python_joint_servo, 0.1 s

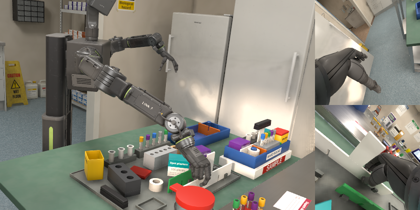R joints 89 66 -118 46 85 -30 37, 556 -684 45, 8 -7 -99, 73 -68 10, 13, tips 13 26 104, 20 51 105, 5 51 105, -8 34 55, -18 33 50. L joints 130 87 -115 123 78 -72 37, 456 358 230, 0 0 -100, -100 0 0, 81, tips 13 10 103, 18 -89 104, 3 -90 105, -11 -90 102, -24 -88 86. Torso joints 725. Base. Camera 384 -1642 552, 1 96 -27, 100 1 9
right.servo_j([1.546, 1.145, -2.067, 0.796, 1.490, -0.523, 0.649])
right.gripper.move(0.013)
right.move_thumb(0.013, 0.026, 0.104)
right.move_index(0.020, 0.051, 0.105)
right.move_middle(0.005, 0.051, 0.105)
right.move_ring(-0.008, 0.034, 0.055)
right.move_little(-0.018, 0.033, 0.050)
left.servo_j([2.265, 1.519, -1.998, 2.138, 1.362, -1.251, 0.653])
left.gripper.move(0.081)
left.move_thumb(0.013, 0.010, 0.103)
left.move_index(0.018, -0.089, 0.104)
left.move_middle(0.003, -0.090, 0.105)
left.move_ring(-0.011, -0.090, 0.102)
left.move_little(-0.024, -0.088, 0.086)
torso.move(0.725)
base.move(0.000, 0.000, 0.000)

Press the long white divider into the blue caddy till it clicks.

right.servo_j([1.541, 1.143, -2.068, 0.795, 1.487, -0.518, 0.656])
right.gripper.move(0.005)
right.move_thumb(0.012, 0.028, 0.104)
right.move_index(0.020, 0.046, 0.105)
right.move_middle(0.005, 0.046, 0.105)
